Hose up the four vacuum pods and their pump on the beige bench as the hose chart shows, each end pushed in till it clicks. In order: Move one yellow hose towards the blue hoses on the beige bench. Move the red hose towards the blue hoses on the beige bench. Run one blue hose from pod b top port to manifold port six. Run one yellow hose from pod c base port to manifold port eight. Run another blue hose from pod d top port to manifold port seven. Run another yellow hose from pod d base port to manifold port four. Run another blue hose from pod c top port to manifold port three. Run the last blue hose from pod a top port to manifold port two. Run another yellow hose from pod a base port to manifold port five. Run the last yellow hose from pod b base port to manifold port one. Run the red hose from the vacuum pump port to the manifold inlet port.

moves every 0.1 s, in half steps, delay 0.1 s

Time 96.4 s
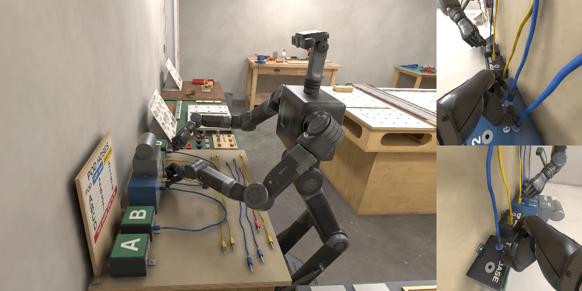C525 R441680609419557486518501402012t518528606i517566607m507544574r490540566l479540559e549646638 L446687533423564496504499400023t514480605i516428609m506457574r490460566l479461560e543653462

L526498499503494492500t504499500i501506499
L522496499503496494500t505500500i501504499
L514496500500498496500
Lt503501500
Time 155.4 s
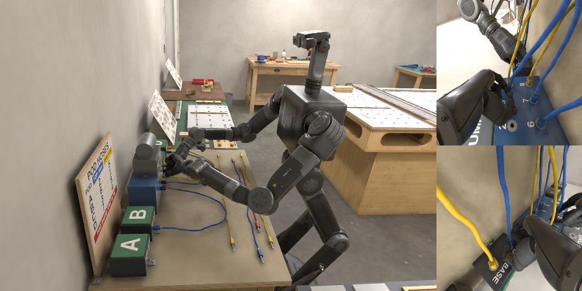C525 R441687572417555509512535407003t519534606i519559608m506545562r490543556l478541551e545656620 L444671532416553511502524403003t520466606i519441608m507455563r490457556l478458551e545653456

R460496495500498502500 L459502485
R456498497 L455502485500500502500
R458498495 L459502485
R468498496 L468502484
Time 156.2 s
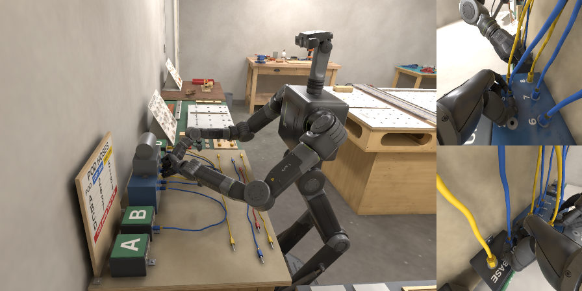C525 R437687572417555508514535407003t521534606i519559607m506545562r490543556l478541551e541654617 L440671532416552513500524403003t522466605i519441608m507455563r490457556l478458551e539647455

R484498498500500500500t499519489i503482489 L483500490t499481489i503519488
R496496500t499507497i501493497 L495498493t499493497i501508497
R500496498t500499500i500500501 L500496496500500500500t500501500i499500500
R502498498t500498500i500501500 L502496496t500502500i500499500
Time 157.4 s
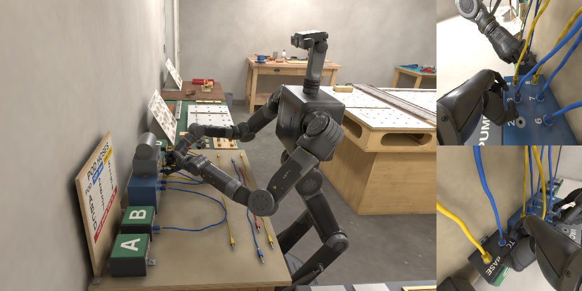C525 R443680572418555514506533406013t518527606i517566607m506544569r490541561l478540555e545656622 L447665531416554507508524403013t519472606i518433607m507456570r490459561l478460556e546654456

R575458517487550505500m500500504l500500504 L580476449501446488500m500500503l500500502e588564554
R582464521487556505500l500500502 L590484434500440486500e576544521
R590470526486560502500r500500502 L600488421500438486500r500500501e564524485
R591476531486558502500r500500501 L603494413501440488500e556514466
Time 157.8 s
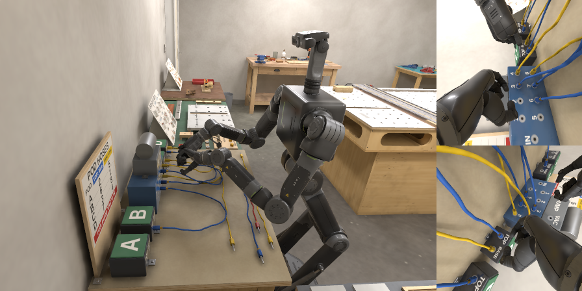C525 R460672577425556536473524407013t518527606i517567607m506544574r490540565l478539559e559664619 L464661519424561477544522413013t518472606i518433607m507456574r490460565l478460558e563667464

R589484532488556503500 L603500411501444488500l501501501e561516475
R589490532488552503500 L601508411499448488500m500500501
R587494532488548503500 L599512411499452488500
R585500534490546503500e578514467 L597514408499454488500e589520512
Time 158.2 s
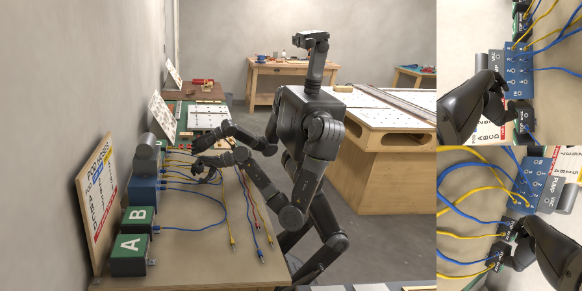C525 R478669585441559555441514421013t518527606i517567608m506544574r490540566l478539559e576671611 L484662500442566453574519435013t518472606i518433607m507456574r490460566l479461559e576670459

R583504534492546501500e572506482 L595518408499454488500e591514512
R581508531492544501500e572502484 L593522406499456490500e590506502
R579510531490540501500e569496496 L589524406497458490500
R577516533490540501500e570492502 L590528402499460490500
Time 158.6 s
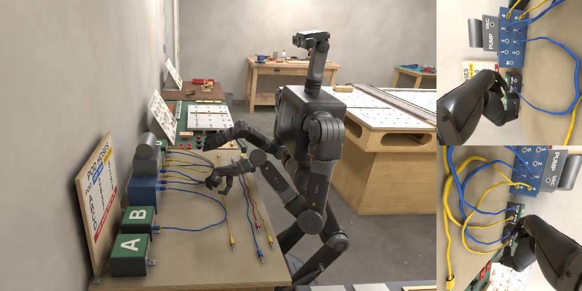C525 R495670592458563566419508441013t518527606i517567607m506544574r490540566l478539559e591673606 L504665481463570439591514461013t518472606i518433607m507456575r490460566l479461559e594673460

R573518532492540501500e563486515 L586532403499460490500
R571526532492540501500e566484507 L580540400499460488500
R567530532492538501500e571484494 L576546400499462488500
R567536534492536501500e571482498 L578548398499462490500
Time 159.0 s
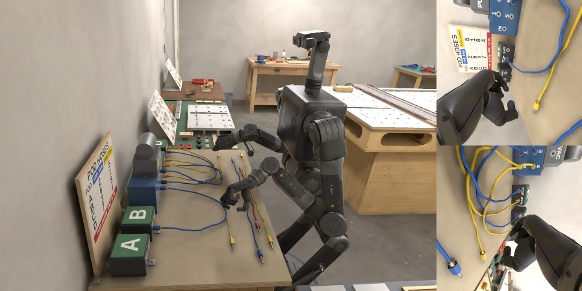C525 R511674599476567570407503465013t518527606i517567608m506544574r490540566l478539559e605670608 L522672460486572432599508487013t518472606i518433607m507456575r490460566l479461559e612670455

R565536532492534501500e563476513 L579548404499464492500
R567538530492532501500e565472511 L582546413499466492500
R561540527494528501500e566468500 L575546426501472492500
R548542522496518500500 L556546448501484494500
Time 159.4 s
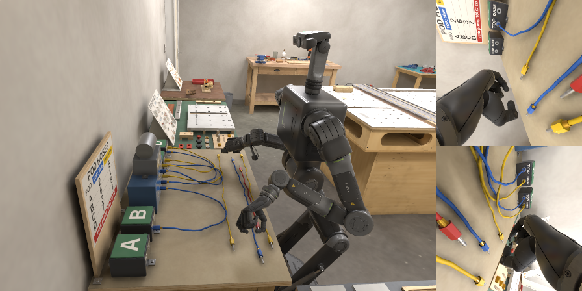C525 R527683605492571570401500489013t518527606i517567607m506544574r490540566l478539559e622664609 L541682440508572431599502513013t518472606i518433607m507456575r490460566l479461559e633661449

R531534514498508500500 L534540470500492496500
R513520508 L514524487
hold
hold
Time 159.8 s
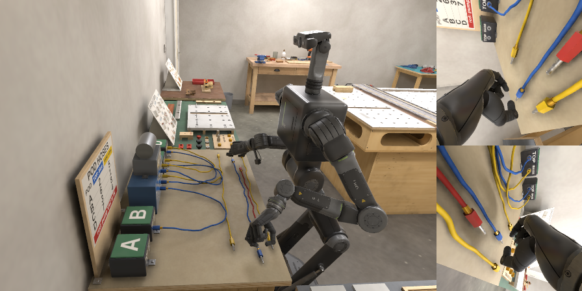C525 R532687607495572569400500492013t518527606i517567607m506544574r490540566l478539559e627661609 L546688436511572432599500517013t518472606i518433607m507456575r490460566l479461559e638657448

hold
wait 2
R498500500 L496500502
R494502501
L494502501
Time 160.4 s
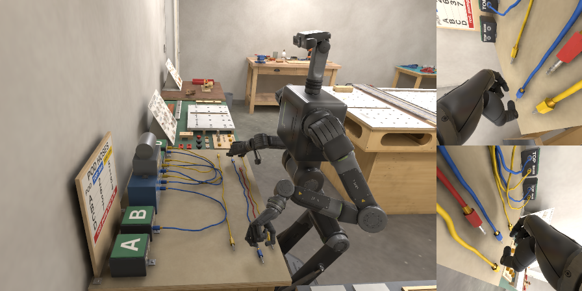C525 R532687607495572569400500492013t518527606i517567607m506544574r490540566l478539559e627661609 L546688436511572432599500517013t518472606i518433607m507456575r490460566l479461559e638657448

hold
L498500502
hold
hold
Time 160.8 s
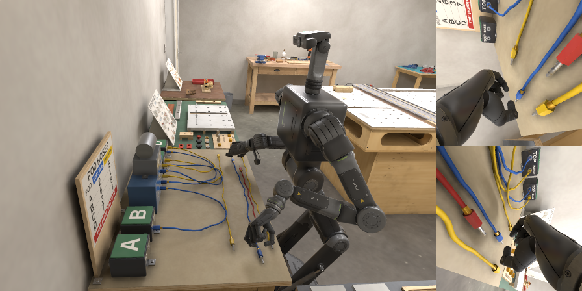C525 R531688607495572569400500492013t518527606i517567607m506544574r490540566l478539559e627661609 L545688436511572432599500516013t518472606i518433607m507456575r490460566l479461559e637658448

R492510499500496500500 L496508498500504500500
R484526498500490500500 L495522493500508500500
R484536498500490500500 L495532493498508500500
R492536499 L496534498
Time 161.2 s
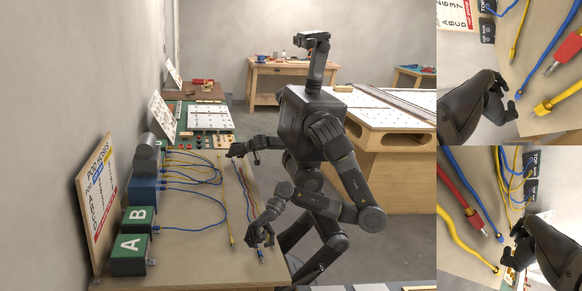C525 R530690607493572569401500489013t518527606i517567608m506544574r490540566l478539559e626661611 L545690435510572432599500514013t518472606i518433607m507456575r490460566l479461559e638657447

R498530500 L498528500
R498520500 L498520500
R498512500 L498512500
hold
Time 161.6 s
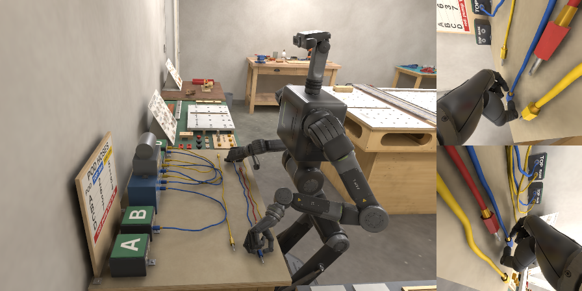C525 R529696607491572569401500487013t518527606i517567608m506544574r490540566l478539559e627661611 L544696435508572431599500512013t518472606i518433607m507456575r490460566l479461559e639656447

Rt500500501
Lt500501501
hold
Rt500503500i500496500 Lt500497501i500504501
Rt500504500 Lt500496500
Ri501495500 Li500505500
Rt501503500i501495500 Lt501497500i501505500
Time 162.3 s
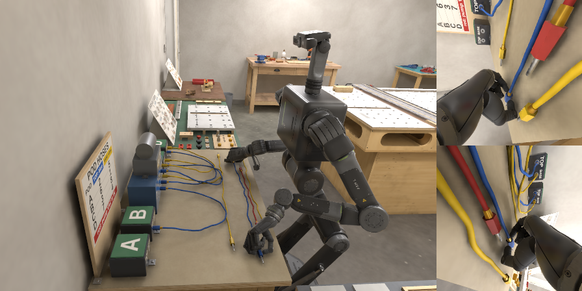C525 R529696607491572569401500487010t517529606i518565608m506544574r490540566l478539559e627661611 L544696435508572431599501512010t517470606i518435608m507456575r490460566l479461559e639656448

Lt500498500i501505499
Rt500502500i500495500 Li501505500
Rt501503498i501495498m500500499 Lt501497498i501506497m500500499r500500499
Rt502513493i503487492m500500497r500500498l501500498 Lt502487493i503514492m500500497r500500497l500500498
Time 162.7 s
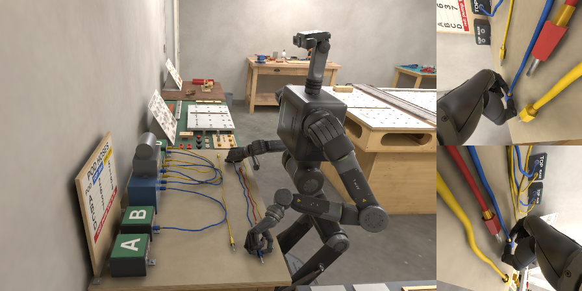C525 R529696607491572569401500487005t517532606i518561608m506544574r490540566l478539559e627661611 L544696435508572431599501512005t517468606i518439608m507456575r490460566l479461559e639656448

Rt503521487i505480486r500500497 Lt503478486i505521485
Rt503522487i504479486m500500497l501500497 Lt503478487m500500497r500500497l501500497
R500500500t502522487i503479486m500500497r500500497 L500500502t503477487i503522486m500500497r500500497l501499497
R498494500t502520489i504480488m500500497r500500497l501500498 L498494502t502480489i504520488m500500497r500500497
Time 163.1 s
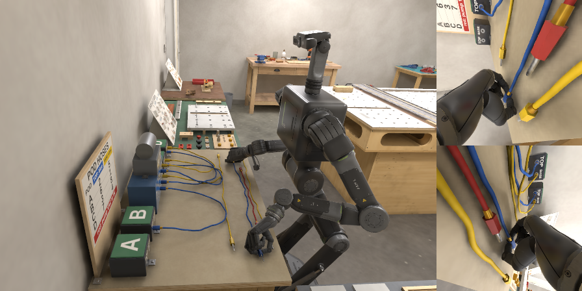C525 R529696607491572569401500487002t518535604i518559606m507544571r490540563l479539557e627661611 L544696435508572431599501512002t518466605i519441606m507456572r490460563l479461557e639656448

R498486500i504479487m500500497r500500497l500500498 L498486502t501484492i503517491m500500497r500500497l500500498
R498474500t501516491i503483490m500500497r500500497l500500498 L498474500t501488494i503513493m500500497r500500497l500500498
R498466500t500512493i502486492m500500497l500500498 L498464500t500491495i502510494m500500497l500500498
R498458500t500509495i502490494m500500497r500501497l500501498 L498456502m500500497r500499497l500499498
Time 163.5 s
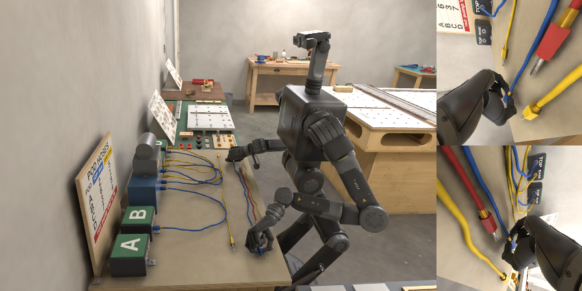C525 R529694606491572569401500487001t519535606i519559607m507544567r490540560l479539555e627661611 L544694435508572431599500512002t518465606i520441608m507456568r490460560l479460554e639656447

R496458498m500500497l500501498 L498458504i500511494m500500497l500499498
R496472498m500500497l500501498 L498474504
L498490502
Rm500501499r499501499l500501499 Li500510494m500499498r499499499l500499499
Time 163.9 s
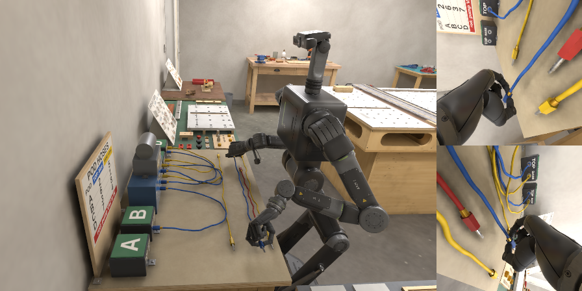C525 R529687606491572569401500487002t518534606i520559607m507544564r490540557l479540552e626661610 L544687435508572431599500512002t518466605i520442608m507456564r490459557l478459552e638656447

hold
hold
R474478495502494498500r500502499e469514507 L472474497500506498500t502490495r500498499e472506479
R447456488502488496500e431532504 L444450494498512496500e440516463
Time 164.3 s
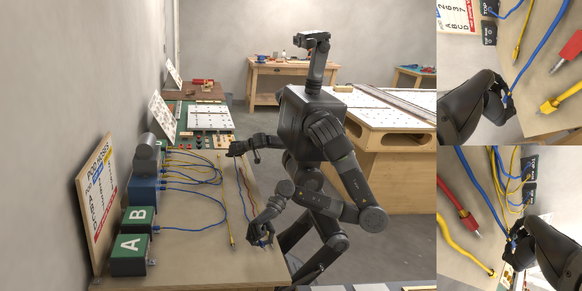C525 R529687606491572569401500487003t518534605i520559607m507545563r490541557l478541551e626662610 L544687435508572431599500512002t518466605i518442608m507455562r490458556l478458551e638656447

R418434477505480494500t502511495i501489494e392546498 L417428488498520496500t501489495i502511494
R405426465505474493500t502509495i501490494e368546489 L403424485497528494500t501490495i502510494
R405422453507466491500e355538485 L399420484495538491500t501489495i502511494
R410426443507460489500t501511495i500489494e355522485 L403428485495544489500t501486493i503514492
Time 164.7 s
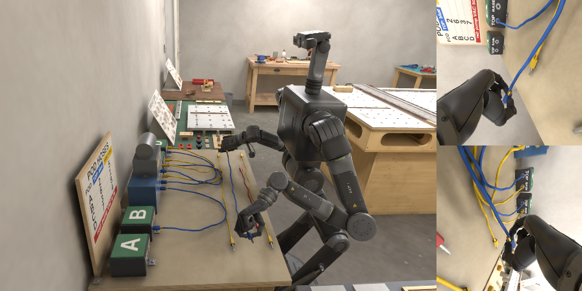C525 R515675602485570570403504475003t518534605i520559607m507545563r490543556l478541551e606670610 L530675433501571429600498499002t518466605i518442608m507455562r490457556l478458551e622660438

R411446431509454489500t501513493i501486492e365510485 L401448483495550489500t502484491i504516490
R410468421509450489500t501516491i502484490 L398472480495554489500t502482490i504518488
R416488408509450489500t502518490i504483489 L402494479495554489500t502480488i504520486
R425496397507452491500t502520488i505481487 L414504478497552492500t502478486i505522484
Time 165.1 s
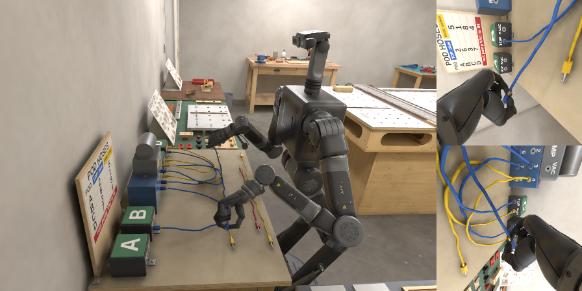C525 R496664588469567567416514448002t519534605i518558607m507545563r490543556l478541551e579672607 L510664430483568429594489467002t519465605i518442608m507455562r490457556l478458551e604654423

R437502386505454491500t502522486i505479485e415486470 L426510477497550492500
R445504383505456491500e412478480 L434514476497550492500
R449504383505456493500t501524485i505477484e411470484 L438516477499550494500
R449504381505454493500e407462487 L438516477499550494500
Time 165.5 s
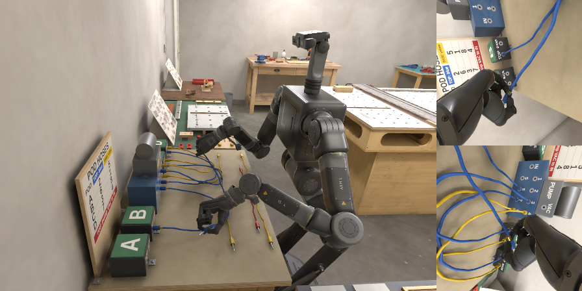C525 R482664566454566559437523426002t520535605i518559607m507545563r490543556l478541551e560669601 L493665426464568436576481438001t519465605i519442608m507455562r490457556l478458551e597643413

R449504381503452490500e405452489 L438520477499550492500
R447506385503452488500e405444487 L438524477499552492500e453468485
R442508391502450486500e405434487 L434532474501556490500e438486499
R439512398502448482500e409428484 L430542476502558486500e418504517
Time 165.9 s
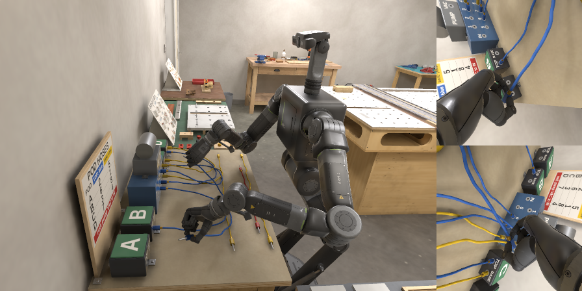C525 R471665542441567546465530411001t519535606i519559608m507545563r490543556l478541551e541660599 L480669421448569450550476416001t518464605i519442608m507455562r490457556l478458551e589634407

R441520417501450476500e425436471 L434558482504554478500
R445528433499458470500 L441570489505548472500
R455534457497472472500 L450564496503534474500
R460530477499486478500 L460548497502518482500
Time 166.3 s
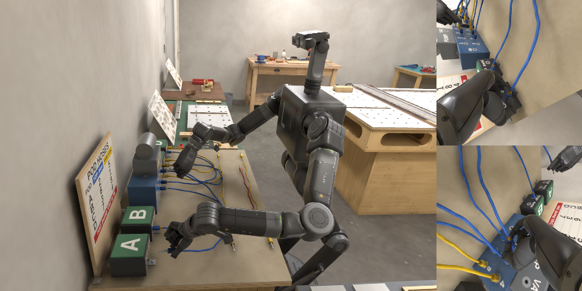C525 R459669524441575528501535407001t519535606i519559608m507545563r490543556l478541551e525647593 L466681418444578472513475404001t518464605i519442608m507455562r490457556l478458551e569636413

R479520492 L478526499499506490500
R494506497 L496508500498502496500t502480488i505522483
R504498500498500500500t501522486i505477483 Lt502481489i505521484
Rt501518490i504481487m500500499r500501499l500501499 Lt502485492i504518488l500499499
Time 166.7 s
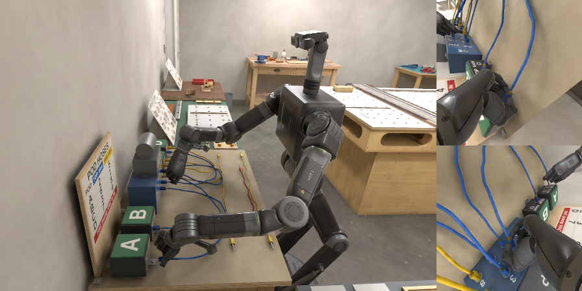C525 R453674520447581524510535407001t519535606i519559608m507545563r490543556l478541551e522643587 L460688417449583477502475403001t518464605i519442608m507455562r490457556l478458551e558636419

R502498502498500500500t500513493i503484490m500501498r500501498 L502498502t501489495i503514491m500499499r500499498
Rt499510495i502487492 Lt500493497i502511493r500499499
Rm500501500r499500500
Rm500499501 L504496504m500500501r500500501l500501501
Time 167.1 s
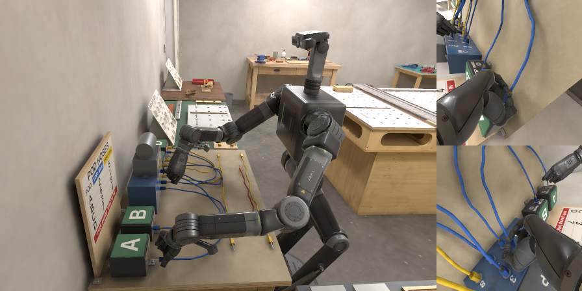C525 R453674520447581524510534407002t518535606i521559608m507546561r490544554l478542550e522644588 L461688417449583477502475403002t518465605i518442608m507454561r490456554l478457550e557636419

Rt502511495i494490493r500500501
hold
R502498502t505511495i496489493l500499501 L502496502
hold
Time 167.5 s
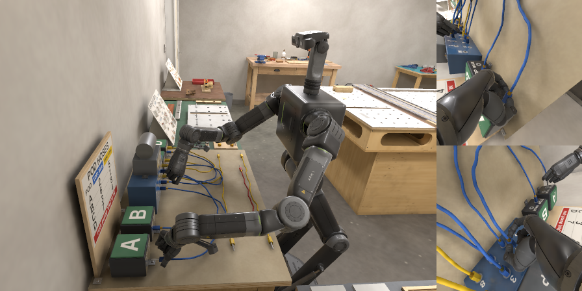C525 R453674520447581524510534406002t516535606i518559608m507545562r490543555l478542550e522644588 L461688418449583477502474403003t518466606i518442608m507454562r490456555l477458551e558636419

hold
R500498502500500496500 L500498504500502496500
R498496502501500492500 L498500504501504494500
R492496501 L494498503501502494500
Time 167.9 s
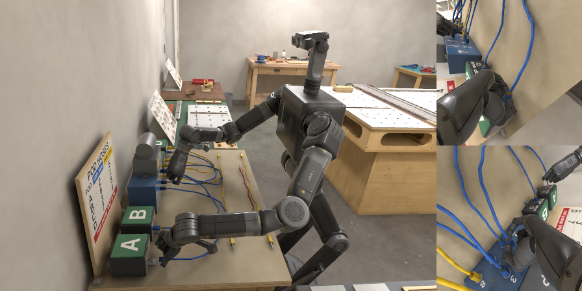C525 R453674520448582524511534407002t518534606i524558608m507545562r490543556l477542551e522643587 L461688418450584477502475403003t518466606i518442608m507454562r490456555l477458551e557636419

R488496501 L490498503
R486498500 L488496503
R486498500 L486496502
R490498503 L490496501
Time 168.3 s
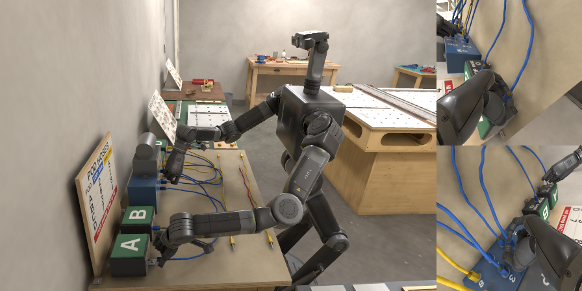C525 R451674520450583524512534407002t518534606i524558608m507545562r490544556l477542551e520641585 L459689418452585478500475403003t518466606i518442608m507454562r490456555l477458551e553634421

R496496504500500500500t503513494i498487492m500500501l501500500
Rt503515492i498485490 L500496502
Rt503518490i500482488
Rt501520488i504481487
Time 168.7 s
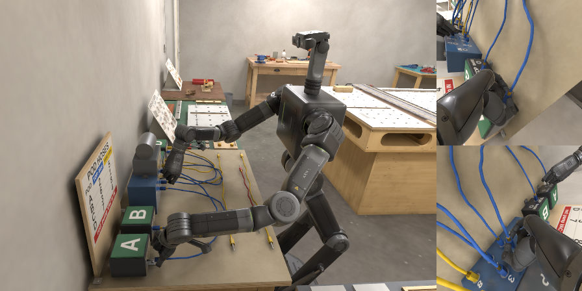C525 R450674520450583524512534407002t521534606i518558608m507545563r490544556l478542551e520640585 L458689418452585478500475403003t518466606i518442608m507454562r490456555l477458551e551634422

Rt500522486i505478484
R503498506t500523485i505477483
R511498507
R517498506t500522487i505478485
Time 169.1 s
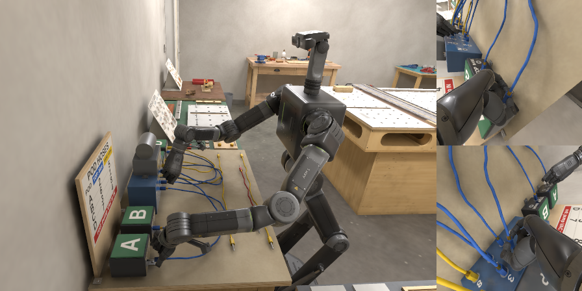C525 R450674520450583524512534407001t522536605i518558608m507545563r490544556l478542551e520641585 L457689418452585478500475403003t518466606i518442608m507454562r490456555l477458551e551634422

R520498504t499517491i504481488m500501499r500500499l500501499
R514498502t498513494i503485491m500501498r500501498
Rt498509496i503488493r500500499
R504498502
